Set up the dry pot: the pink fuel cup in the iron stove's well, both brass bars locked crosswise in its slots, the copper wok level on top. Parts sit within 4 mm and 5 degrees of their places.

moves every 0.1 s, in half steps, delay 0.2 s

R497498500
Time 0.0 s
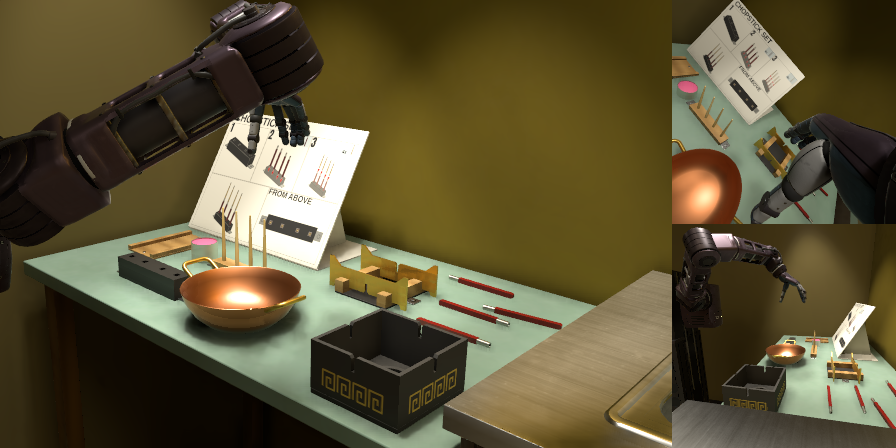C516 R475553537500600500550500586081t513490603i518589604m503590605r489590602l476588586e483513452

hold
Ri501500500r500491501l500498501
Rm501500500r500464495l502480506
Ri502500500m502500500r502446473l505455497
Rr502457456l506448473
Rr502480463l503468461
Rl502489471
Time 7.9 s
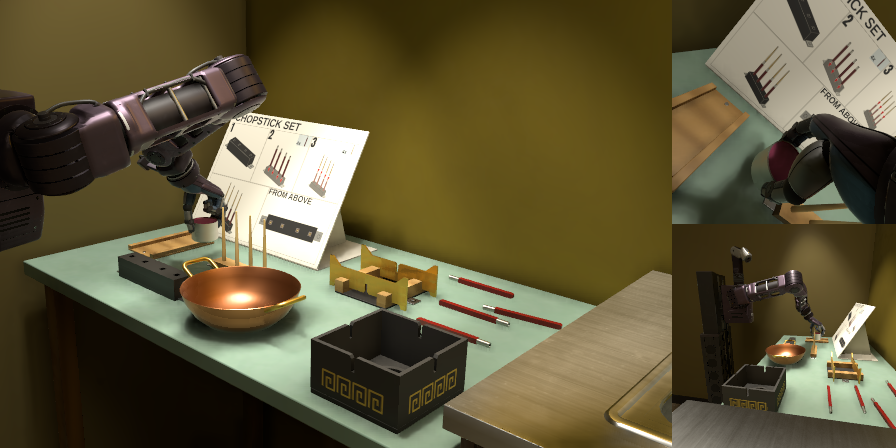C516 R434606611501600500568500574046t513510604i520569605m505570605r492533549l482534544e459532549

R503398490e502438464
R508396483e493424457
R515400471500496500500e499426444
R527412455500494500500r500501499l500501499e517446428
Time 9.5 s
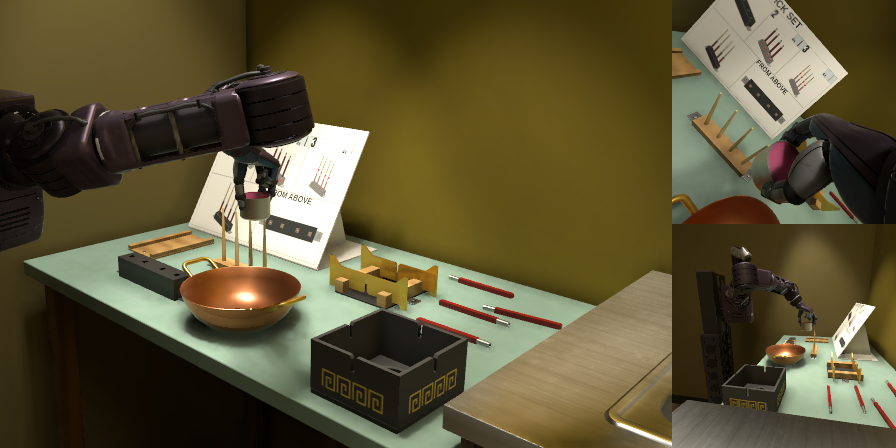C516 R466584563500600501555499584046t513510604i520569605m505570605r492535547l482536543e480532484

R562522402498492499500e450598384
R563522400498492499500e439578396
R565520398498492499500e432556404
R563516400498492499500e433542419
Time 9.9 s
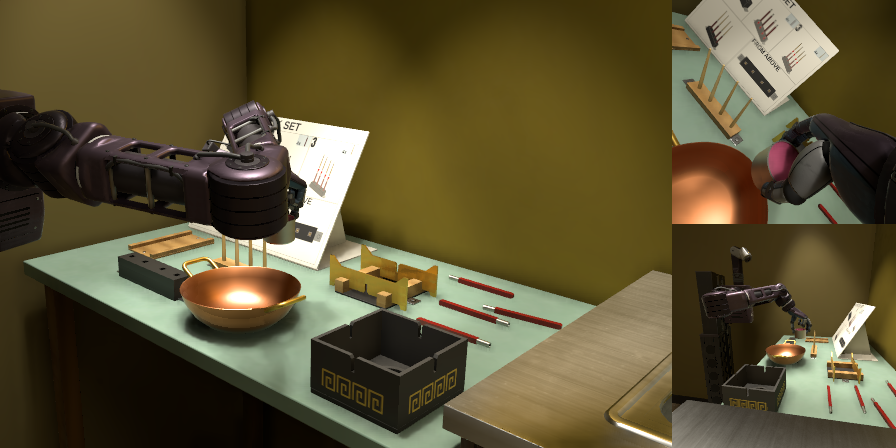C516 R479589544500600501550499587046t513510604i520569605m505570605r492535547l482536543e475554460

R563514400498492499500e436530432
R563514400498494499500
R563512400498494499500e446510449
R562508399498494499500e456500462
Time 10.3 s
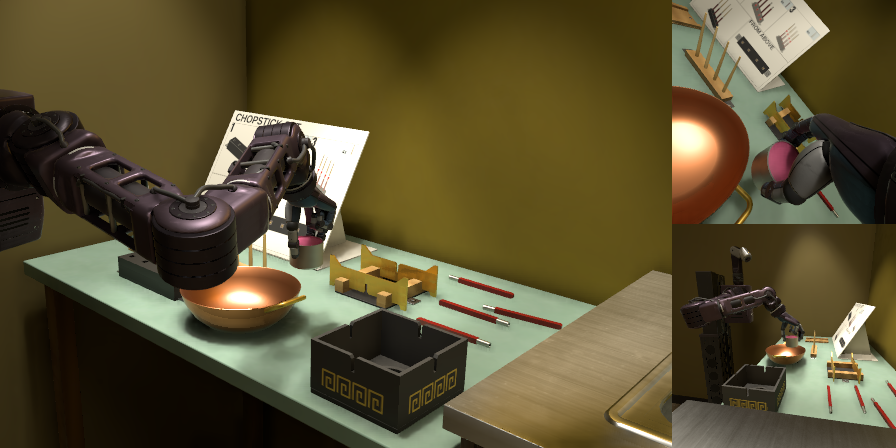C516 R491592525500600501545499589046t513510604i520569605m505570605r492535547l482536543e462563443

R562504399498494499500e463494467
R562502399498494499500e471486473
R560500397e479476479
R560496397498496499500e486470485
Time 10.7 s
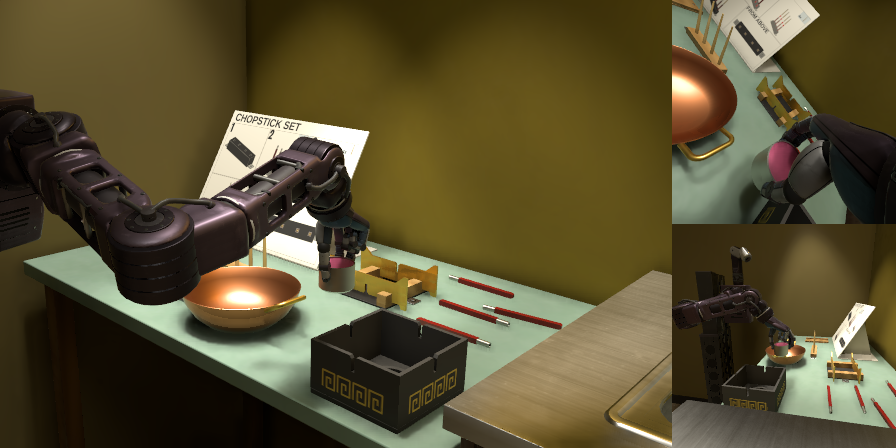C516 R503594505500600501542499591046t513510604i520569605m505570605r492535547l482536543e453565435

R558496401e494466491
R554500405500496500500e502466497
R542516424e503474500
R527540451
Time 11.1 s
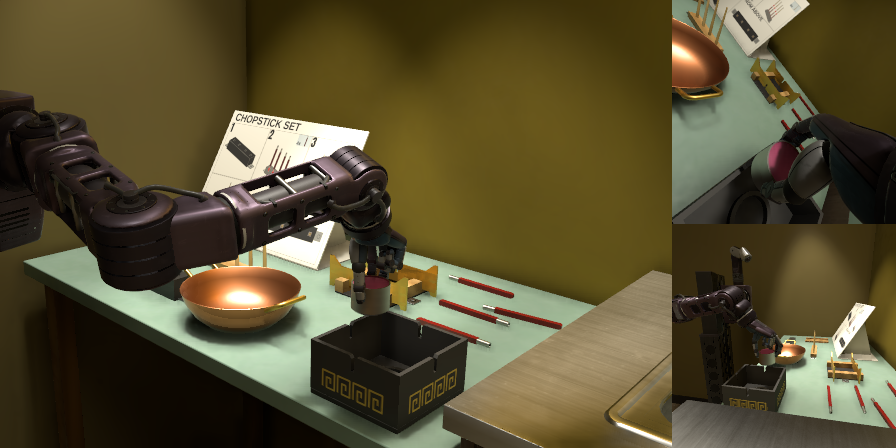C516 R514594485500600501540499592046t513510604i520569605m505570605r492535547l482536543e449560432

R513564477
R504576495
R499574502498500499500
R498558503
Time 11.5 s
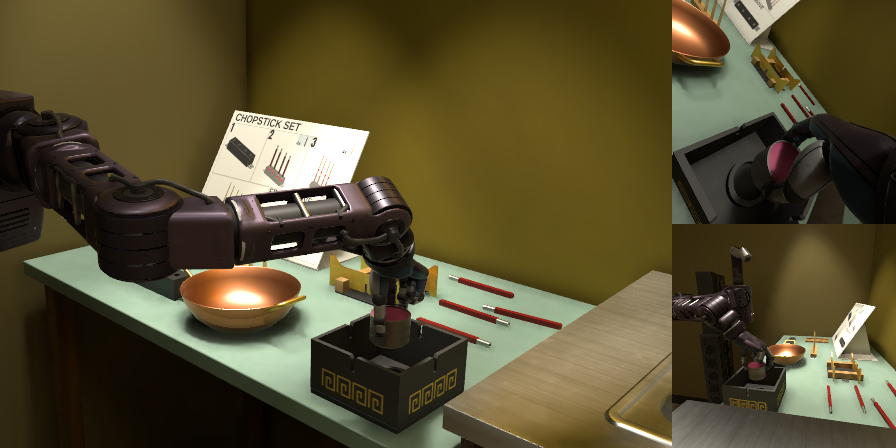C516 R519602476500600501538499592046t513510604i520569605m505570605r492535547l482536543e450558432

R499536502
R499516502
hold
hold
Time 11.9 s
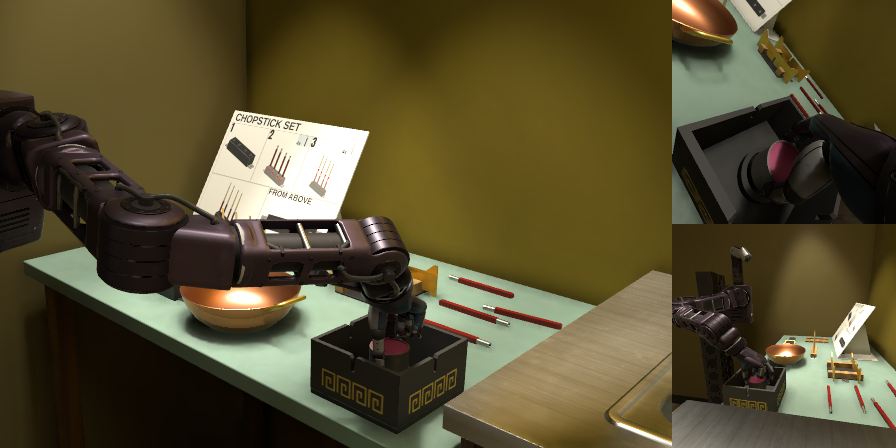C516 R520612476500600500538499592046t513510604i520569605m505570605r492535547l482536543e450561432

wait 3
R499498504
hold
hold
R499498504
hold
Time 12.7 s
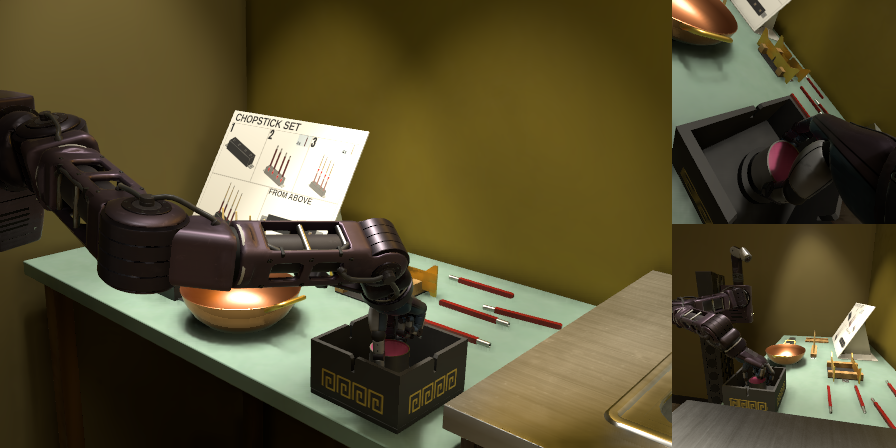C516 R520613476500600500538499592046t513510604i520569605m505570605r492535547l482536543e450561433

hold
R499504502
R497510500
R497516500
R499518502498500499500
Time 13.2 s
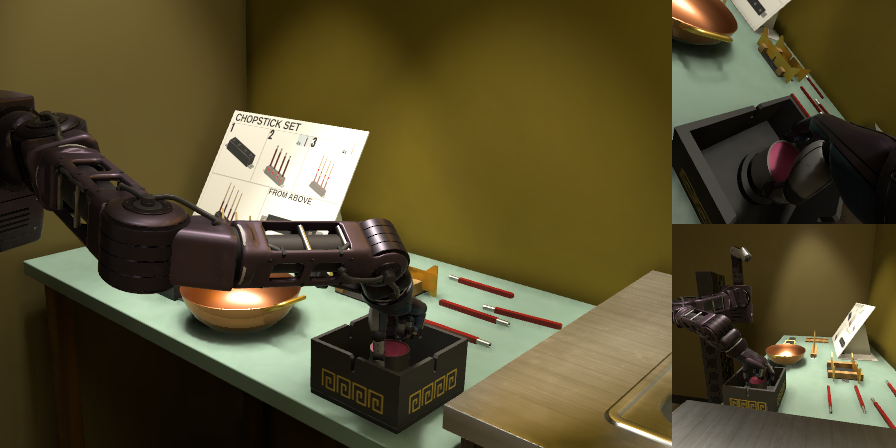C516 R520613476500600500538500592046t513510604i520569605m505570605r492535547l482536543e450561433

R499518502
R498514503
R498508503
hold
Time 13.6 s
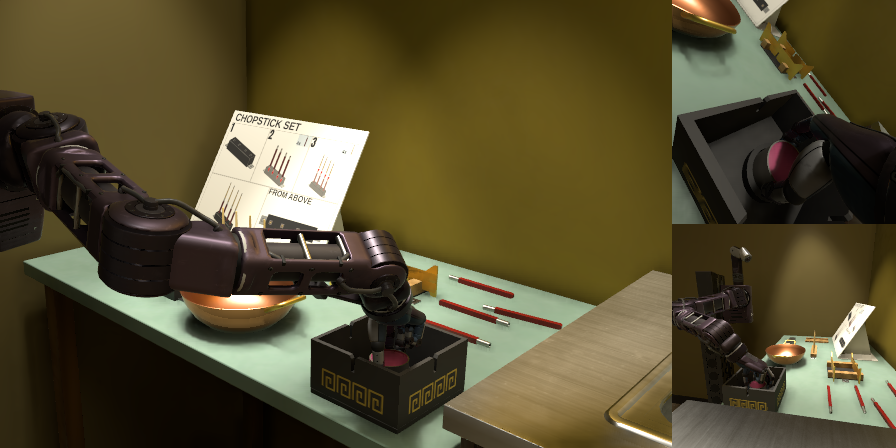C516 R520617476501600500538500592046t513510604i520569605m505570605r492535547l482536543e451562433

hold
Rt502524495i499488498m500487497r500501500
Rt501508500i500496500m500495500
Rt500499500i500501500m500501500r500499500
Rt500497500i500503500m500503500r500499500
Rt500496500i500505500m500505500
R499500502t500483499i500517500m500517500r500500503l500498502
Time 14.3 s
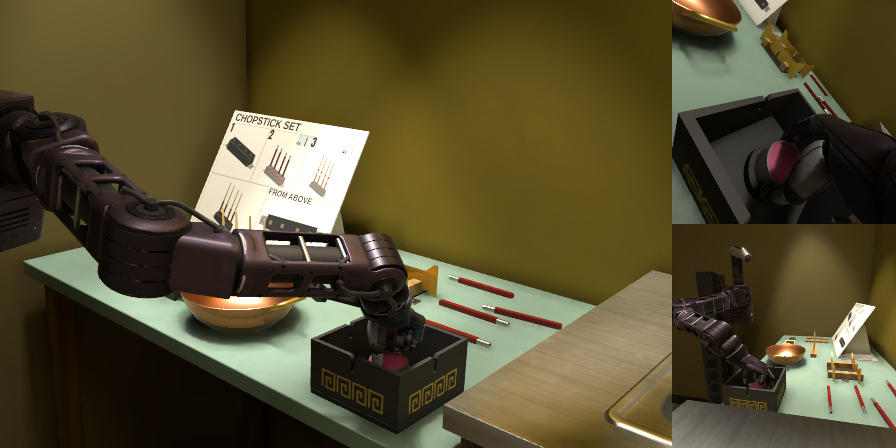C516 R519617476501600500538500592050t513508605i520570605m505571605r492535547l482536543e451562433

Ri499513500m500515500r500499503l500499502
Rt500490499i499509499m500508499r500499506l500499504
Rt500498500l500499502
Rm500499500l501498503
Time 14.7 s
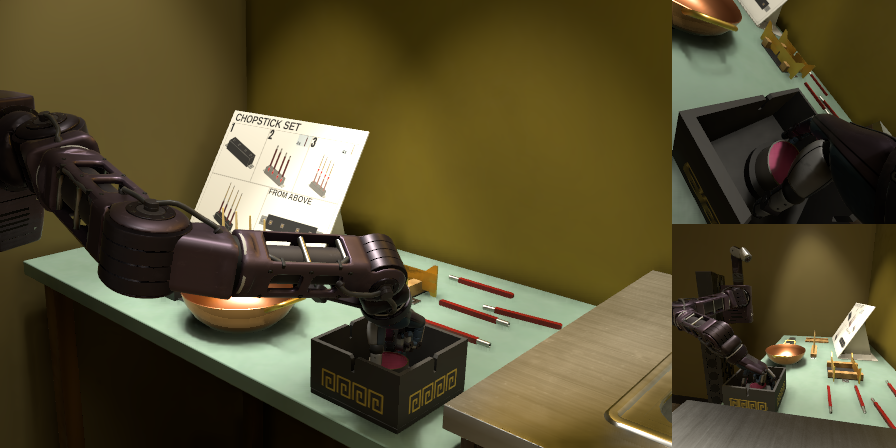C516 R519618476501600500538500592080t513493604i520584606m505586606r492534550l482534544e451562433

Rr499500503l501499503
Rt500501500l500500503
Rl500500502
hold
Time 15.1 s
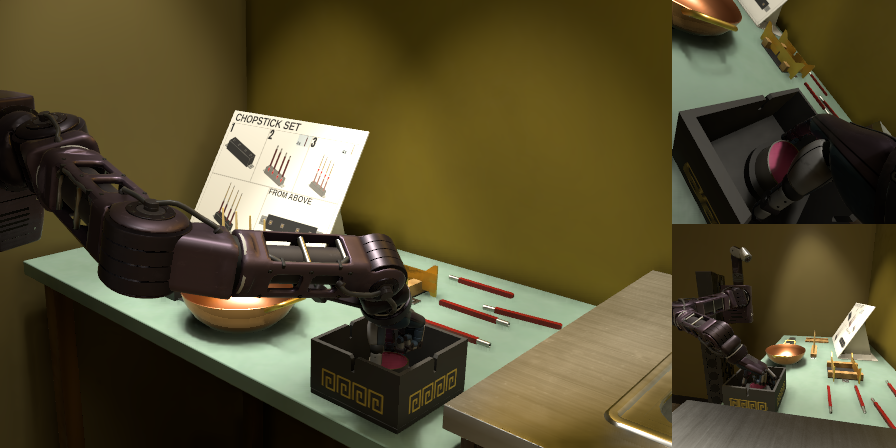C516 R519618476501600500538500592079t513492604i519583606m505586605r492534554l482533548e451562433

R499492502t500512500i501493499m500488500
R499478502t500513500
R499456502t500512500m500488500
R498434503t500512500i500492499m500488500
R500422510t500513500i500489500m500488500
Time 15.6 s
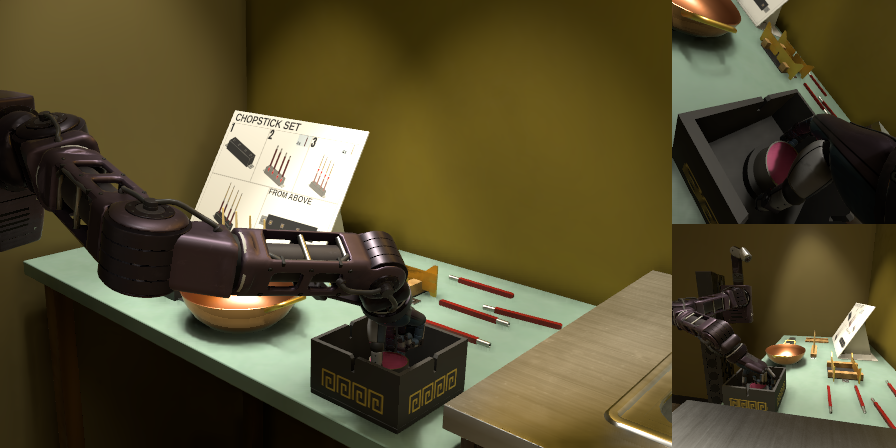C516 R520616476501600500538500592062t513502605i520577606m505577605r491534555l482533550e450562433

R501420521500502500500t500512500i500488500m500488500
R506434545500504500500t500503500i500489500m500495500
R509452574500508500500t500503500i500495500m500496500
R514472601500510500500t500501500i500499500
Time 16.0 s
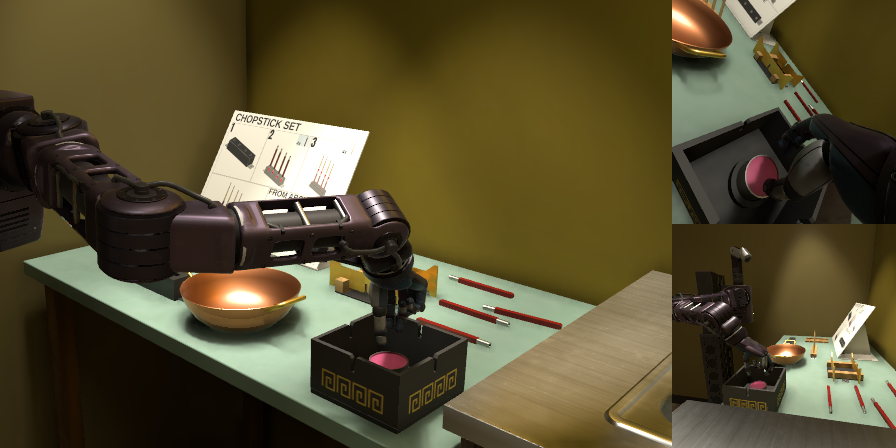C516 R520603477501600500539500592035t513516605i520566605m505563605r491534555l482533550e450557432

R514486614500510500500t501512498i499496499m500493498r500500499l500500499
R515494616502512501500t500503499i500497499m500497499r501500500l500500501e554490548
R515500619502512501500t501512497i499492498m500494498r500500498l500500499e553494555
R515504619500512500500t499496501i500501501m500503501r500500501l500500501e554494561
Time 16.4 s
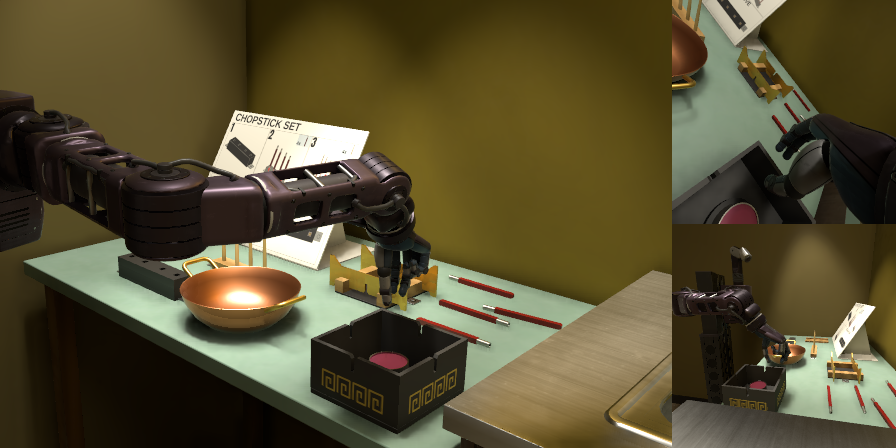C516 R522596494501600500544500590026t513520604i520560605m505558605r491534555l482533550e457553437

R515506622500512500500r500500501e555492569
R515510622500512500500r500500501
R515512622500512500500
R515510619501512498500
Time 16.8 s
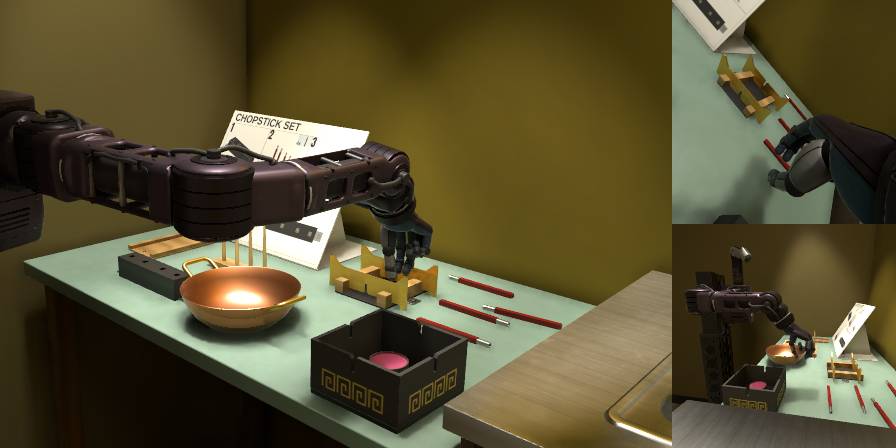C516 R526597516500600500551500586022t513523604i519558605m505557605r492534555l482533550e468552449

R513510615501512498500
R514510614501512498500
R513510608501512498500
R514512604498510499500
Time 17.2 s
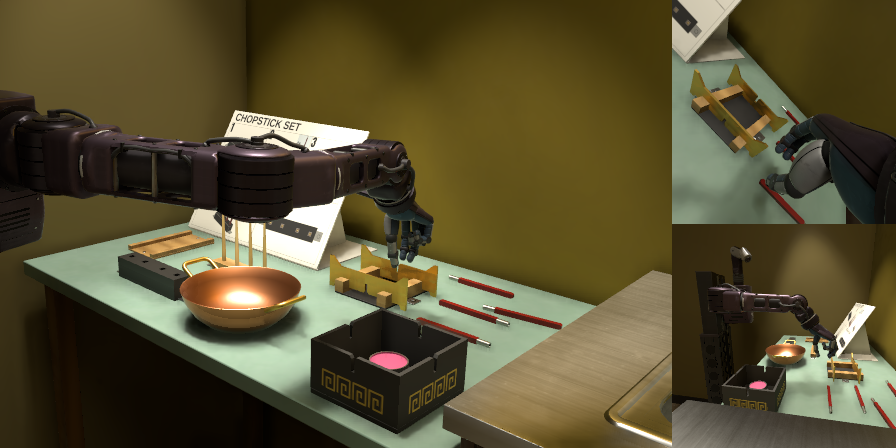C516 R529599539499600500558500582026t512520605i520559606m505558605r492534556l482533550e477551465

R512512600498510499500e521498599
R512516597501510498500e514498598
R513518592501510498500
R509522577501508498500
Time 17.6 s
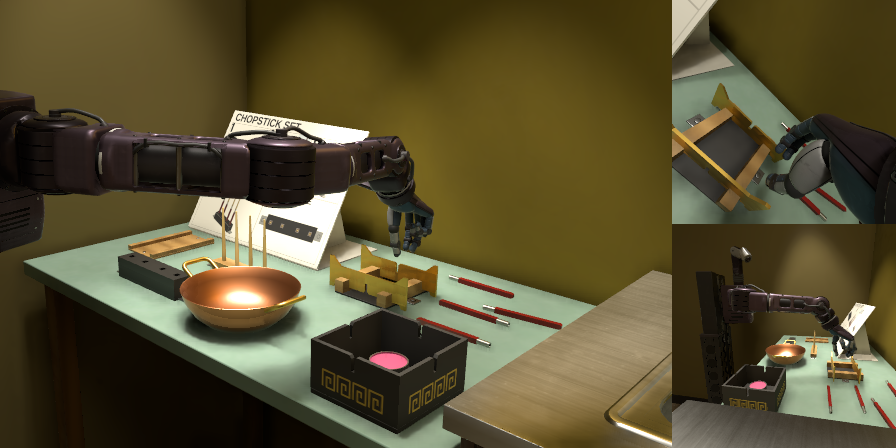C516 R532601559499600499563501578026t512520605i520559606m505558605r492534556l482533550e483551484

R507524553
R504520528501504498500
R501510508
hold
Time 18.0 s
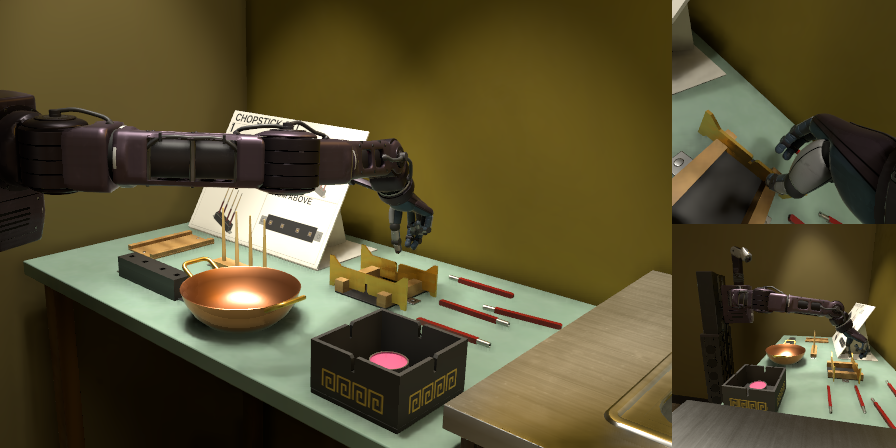C516 R534606574499600500567500574026t512520605i520559606m505558605r492534556l482533550e483552500

hold
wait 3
R497498498
hold
R497498498
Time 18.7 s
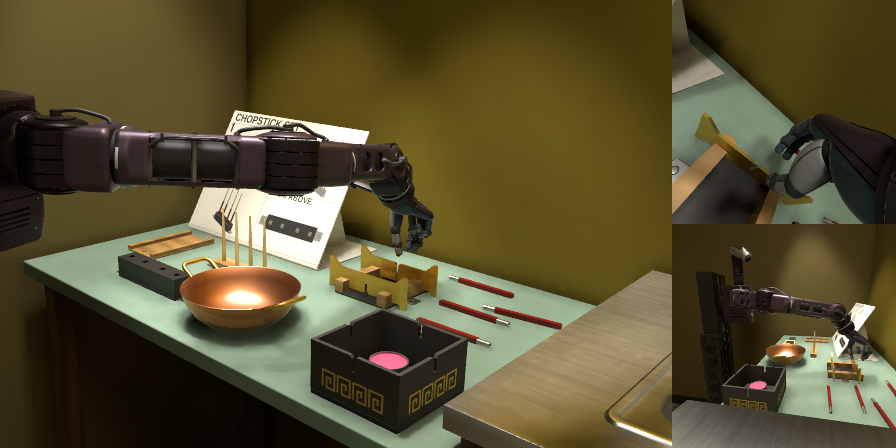C516 R535607576500600500568500573026t512520605i520559606m505558605r492534556l482533550e483553502

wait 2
R496508499t500506500i500494500m500495500
R496518499498498499500
R496534499t500506500i500493500m500495500
R497542498t500505500i500493500m500495500
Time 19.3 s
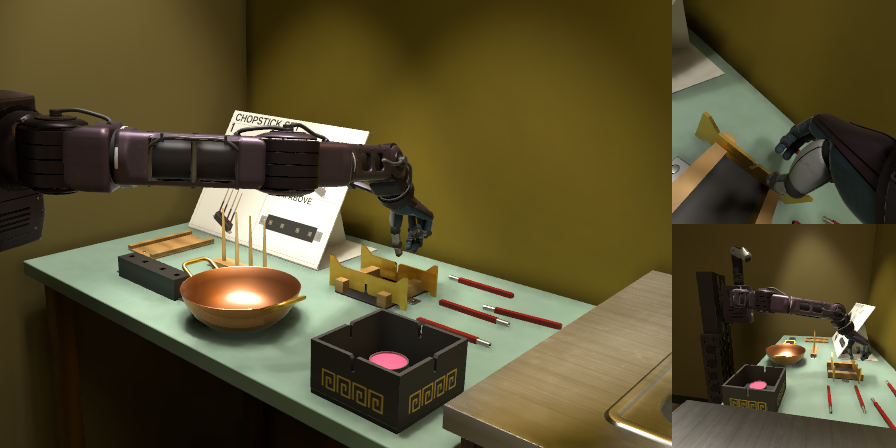C516 R534608575500600501568500573024t512521605i520558606m505558605r492534556l482533550e483553502

R497540498t500505500i500493500m500495500
R497530500t500505500i500493500m500495500
R497516500t500505500i500493499m500495500
Rt500505500m500495500
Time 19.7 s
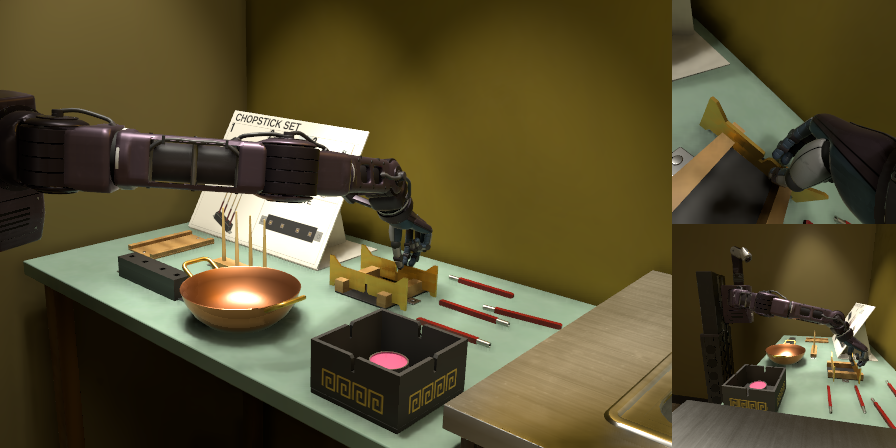C516 R534615575500600500567500574009t512529605i520549606m505551605r492534556l482533550e483556503

Rt500503500i500497499m500495500
Rt501506498i499495499m500498499
Rt502518492i497489495m499493495r500500498l501501498
Rt503528485i495484492m499488492
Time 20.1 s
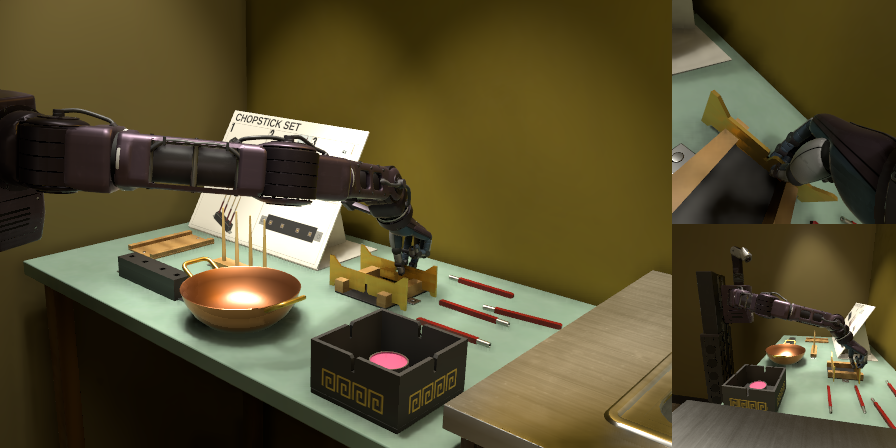C516 R534617575500600500567500574001t512532605i521545606m506546606r492534556l482533550e483557503

Rt504530484i495482491m499487492r500500497
Rt504529484l500500498
Rr500500498
Rr500500498l500500498
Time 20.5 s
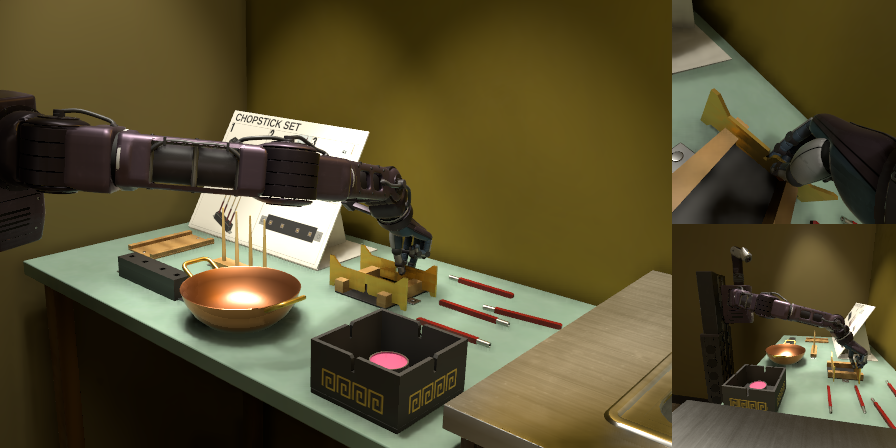C516 R534617575500600500567500574000t513534604i522544606m507545604r492534554l482533548e483557503

Rr500500498l500500498
R498490499
R498476499r500500498l500501498
R497452500
R496430499
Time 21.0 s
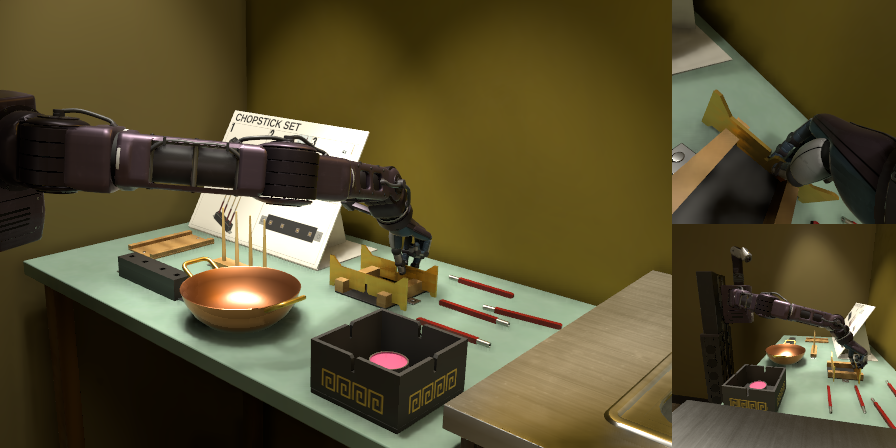C516 R534617575500600500567500574000t512534604i520545606m502545605r492533551l482533546e483557503

R494418485t504528485i496482491m502487493r500501498l500501498
R493420460
R489434432502500501500
R486450409
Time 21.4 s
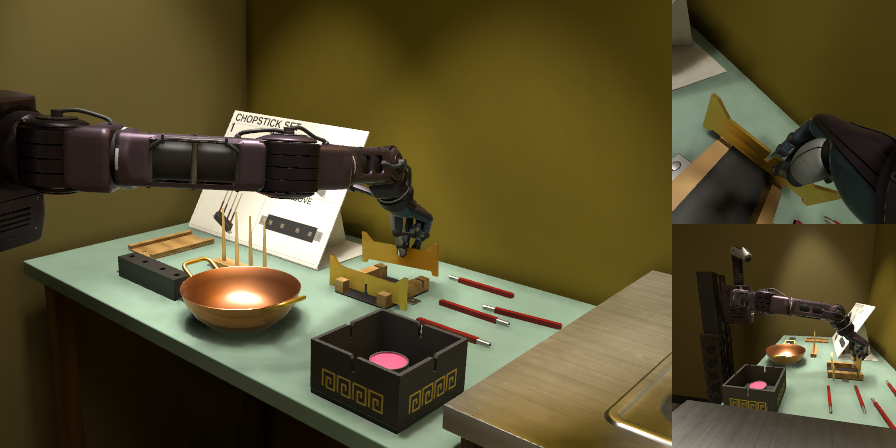C516 R534606575500600500567500574000t512534604i520545606m503545604r492534549l482535544e483553501

R485464394503500502500m498488493r500501499
R486474386
R485478384503500502500
R484484382
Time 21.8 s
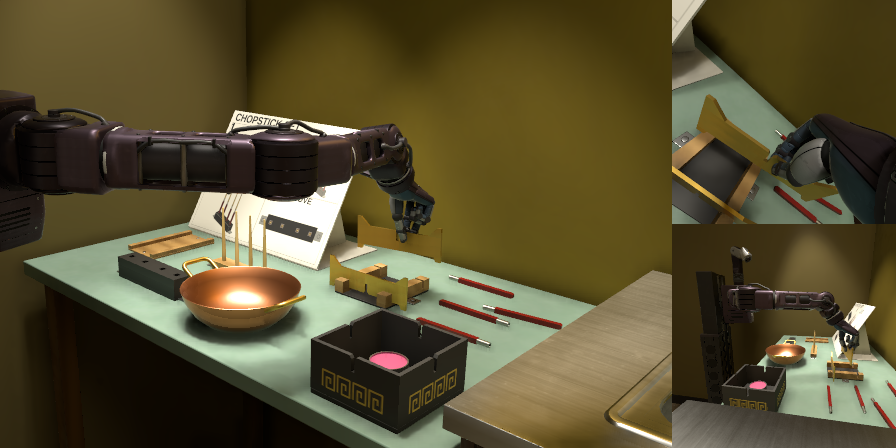C516 R532597559500600501567499574000t512534604i519544606m507545605r492535547l482535543e483550484

R483488380503500502500
R485490378
R485490378503500502500
R483492380
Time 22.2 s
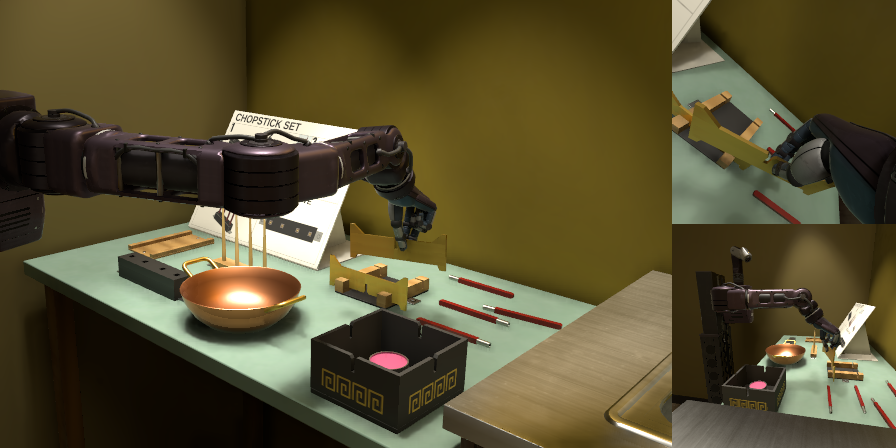C516 R530594537499600503567498574000t511534604i519544606m508546605r492535547l482535543e477550463

R483492380502500501500t506528485i496484492m496486492r499501500
R484492385502500501500
R487492388503500502500
R487494395
